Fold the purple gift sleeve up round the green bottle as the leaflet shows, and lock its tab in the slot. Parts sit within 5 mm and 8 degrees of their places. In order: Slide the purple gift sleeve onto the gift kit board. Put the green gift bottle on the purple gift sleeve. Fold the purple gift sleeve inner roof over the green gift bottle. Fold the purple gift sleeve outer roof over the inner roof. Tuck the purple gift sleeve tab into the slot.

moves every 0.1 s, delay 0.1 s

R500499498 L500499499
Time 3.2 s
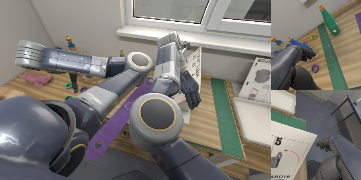C548 R553603333500600502571502429096t515488623i521606624m504606625r487607622l472604602e509553276 L437598352501600501489501401096t515512623i521394624m504394625r487393622l472396602e502564330 E530548

B497502501
B488506503
R499499498 B476512506
B465518509
B457522511
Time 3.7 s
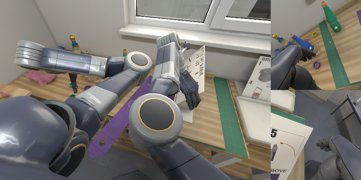C548 R552603332500600502571502429096t515488623i521606624m504606625r487607622l472604602e507553275 L436598352501600500489501401096t515512623i521394624m504394625r487393622l472396602e500564330 E530548

B450525512
B446527513
B445527514
B448526514
B452524512
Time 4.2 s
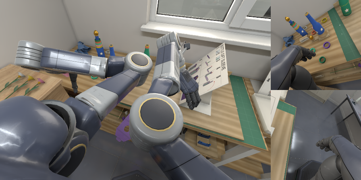C548 R553602333500600502571501429096t515488623i521606624m504606625r487607622l472604602e510554276 L437598352502600501489501401096t515512623i521394624m504394625r487393622l472396602e503564331 E530548

B459521510
B468516508
B479510506
B490505503
hold
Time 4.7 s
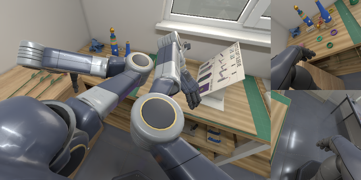C548 R554602333500600502571501429096t515488623i521606624m504606625r487607622l472604602e511554277 L438598353502600501489501401096t515512623i521394624m504394625r487393622l472396602e504564331 E530548

hold
hold
L498499497
hold
hold
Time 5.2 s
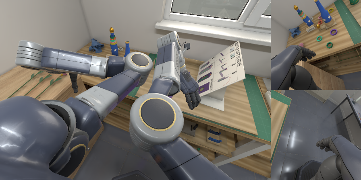C548 R553602333500600502571502429096t515488623i521606624m504606625r487607622l472604602e509553276 L437598352501600501489501401096t515512623i521394624m504394625r487393622l472396602e502564331 E530548

hold
hold
E494500
E474501
E445502
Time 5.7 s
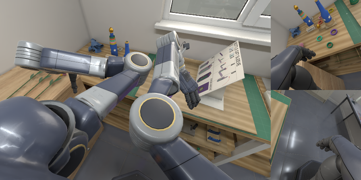C548 R550603335500600502573502432096t515488623i521606624m504606625r487607622l472604602e508553276 L433598350501600501492501400096t515512623i521394624m504394625r487393622l472396602e499564330 E528548

R500499498 E423503
E420503
E441502
hold
hold
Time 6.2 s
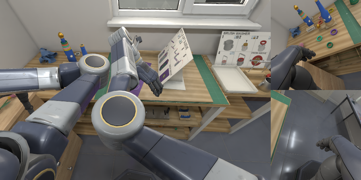C549 R512602345499600502592502460096t515488623i521606624m504606625r487607622l472604602e492553276 L397598321501600501527501404096t515512623i521394624m504394625r487393622l472396602e465564324 E508549

hold
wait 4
Lm500503500
Li498500500m500520498r500513502l500503502
Li496500500m500547483r501546492l502524507
Li495500500m502556459r502561468l506556494
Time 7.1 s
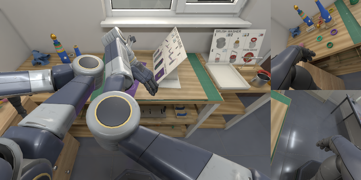C549 R510602346499600502592502462096t515488623i521606624m504606625r487607622l472604602e491553276 L395598319501600501528501404091t515512623i519394624m504418622r488412623l472403606e464564324 E507549

Lm502539454r502549450l507561465
Li498500500m502515468r502521458l504538454
Ll501509465
Lm500500496l500500488
Lt500499500i500502500r500500494l501499495
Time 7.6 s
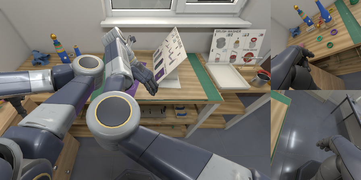C549 R510602346499600502592502462096t515488623i521606624m504606625r487607622l472604602e491553276 L395598319501600501528501404072t515512623i516395624m506456575r490460571l478462562e464564324 E507549

R506499497500501500500 Lt500490501i500510501m500500499
R514499494500503500500 Lt500487501i500512501
R526498490500506500500 L503500500501502500500t500486499i500515494
R537497487500509500500 L507500503502504501500t500488494i500514488e508493499
R546496484500510500500 L512502508503508502500t500487486i500513484e515488498
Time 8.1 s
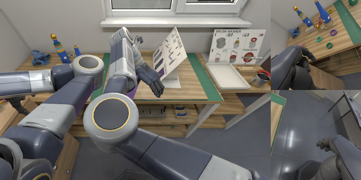C549 R521602342499600502589502454096t515488623i521606624m504606625r487607622l472604602e491553275 L397598320501600502525502403044t515495622i516415619m506456574r490460566l479461560e466562324 E507549

R551496482500511500500 L517504513504512502500t500489484i499504492e518484497
R552497482500512500500 L521504516505515502500t500496491i500503494e517478495
R552497482500512499500 L522505517505516502500t499499498i500500499e517475494
R552496482500512499500 L522505518505516503500t500494500i501507498m500500498r500499499l500499498e515483493
R551496482500512500500 L522505518506517503500t500499499i500501500m500501500r500499500l500499500e513494495
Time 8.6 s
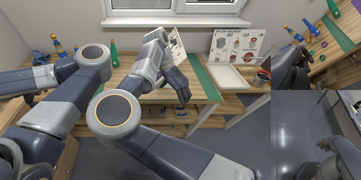C549 R549600332500600502576502435096t515488623i521606624m504606625r487607622l472604602e493552278 L407601330498599511497511401030t515484609i516423609m506456574r490460566l479461559e474552321 E507549

R552496482500512500500 L523505518506517502500t501493498i501506498m500500499r500500499l500500499e512493496
R552496482500512499500 L523505518506516502500t501502498i500497499m500500501r500500501l500500501e511489495
R552497482500512499500 L523506518506516503500e510494495
R551497482500512500500 L522506518506517503500e509502497
R552496482500512500500 L522505518506517502500e508505498
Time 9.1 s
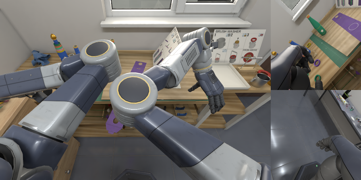C549 R577599323500600503559502419096t515488623i521606624m504606625r487607622l472604602e503551290 L419605341499597523465521409029t516484607i516422607m506457574r490460566l478461560e480550318 E507549

R552497482500512499500 L522506518506517502500e507505498
R551497482500512499500 L522506518506516502500
R551497482500512500500 L521506517505516502500
R549497482500512500500 L521508513504517503500e504501498
R545497484500511499500 L520511507503517503500e501496499
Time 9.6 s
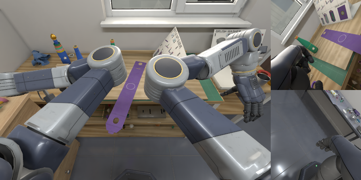C549 R605597313500600502539502408096t515488623i521606624m504606625r487607622l472604602e523549303 L431608351503595531437526427030t516484607i516422607m506457574r490460566l478461560e483552317 E507549

R535497487500508499500 L518514501500516503500e501499499
R524498491500505500500 L516518495497516503500e499499500
R513498494500503500500 L516520491496517503500e501501500
L516520490496517503500
L516522489496517503500
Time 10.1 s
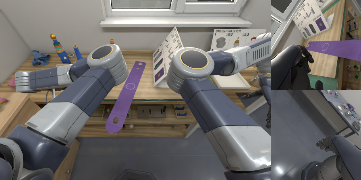C549 R617596309501600502530501405096t515488623i521606624m504606625r487607622l472604602e534549307 L441619348507596526416519450030t516484607i516422607m506457574r490460566l478461560e483553317 E507549

L516522489496517503500
L517521489496517503500
L517521490496516503500e509515495
L517521490496516503500e510514494
L516521489496517504500e510516493
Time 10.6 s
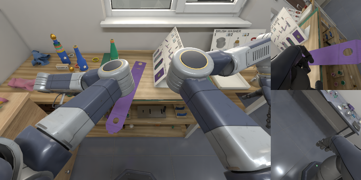C549 R616596309501600502530501405096t515488623i521606624m504606625r487607622l472604602e533549307 L450631343507598516403511478030t516484607i516422607m506457574r490460566l478461560e488563314 E507549

L517521489495517504500
L517521490495517503500
L517521490496517503500
L517521489496516504500
L516520490496516503500e511513489
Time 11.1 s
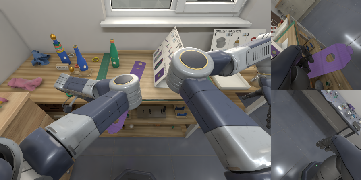C549 R616596309501600502530501405096t515488623i521606624m504606625r487607622l472604602e533549307 L460643337503600505401503510030t516484607i516422607m506456574r490460566l478461560e495573308 E507549

L515519491496515503500e508511491
L511515493497512502500
L508510494498508502500
L504505496499504501500
hold
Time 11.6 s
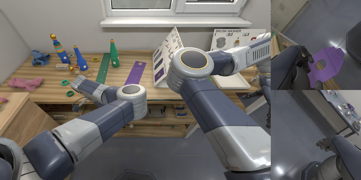C549 R616596309501600502530501405096t515488623i521606624m504606625r487607622l472604602e533549307 L465651333500600500404500529030t516484607i516422607m506456574r490460566l478461560e499577304 E507549

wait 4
L500499499
R499499498
hold
hold
hold
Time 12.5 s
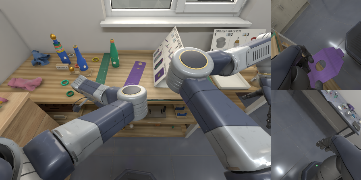C549 R616596309501600502530501405096t515488623i521606624m504606625r487607622l472604602e533549307 L465650333500600500404500529030t516484607i516422607m506457574r490460566l478461560e499577304 E507549

R500500499
R502500498501500499500
R505502497500500497500
R507503495500499495500e499501500
R510504494500499494500e500499500
R513504492500499493500e500500500
R516505490500498492500e499502500
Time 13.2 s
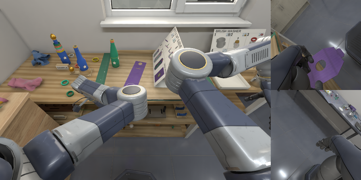C549 R621597307508600502531499405096t515488623i521606624m504606625r487607622l472604602e533549307 L465651333500600500404500529030t516484607i516422607m506456574r490460566l478461560e499577304 E507549

R518506490500498490500e499502500
R519506488499497489500e499502500
R520506487499496488500e496502499
R521505487500495487500e496503499
R522505486499494487500e498506500
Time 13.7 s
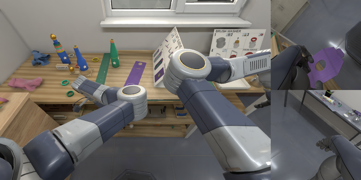C549 R632601301528596502536492407096t515488623i521606624m504606625r487607622l472604602e531550307 L465651333500600500404500529030t516484607i516422607m506456574r490460566l478461560e499577304 E507549

R522504486499493486500e498506500
R521503486499492486500e495504499
R519503487499491486500e496504499
R517502489499489486500e496505499
R514502491499488487500e496506499
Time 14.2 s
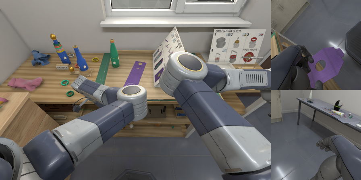C549 R645603294550586506546479414096t515488623i521606624m504606625r487607622l472604602e529551306 L465651333500600500404500529030t516484607i516422607m506456574r490460566l478461560e499577304 E507549

R511502493499486488500e496505499
R507503496499484489500e494506498
R503504501500483490500e496506498
R498505508502482492500
R493505516504480494500
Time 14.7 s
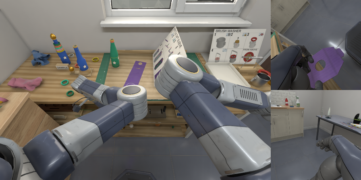C549 R650604294563575523564467431096t515488623i521606624m504606625r487607622l472604602e526553306 L465650333500600500404500529030t516484607i516422607m506457574r490460566l478461560e499577304 E507549

R489505522506478496500
R486502527509478497500e497501498
R484496528512479497500
R484488526514480497500
R486479522515481496500e499501501
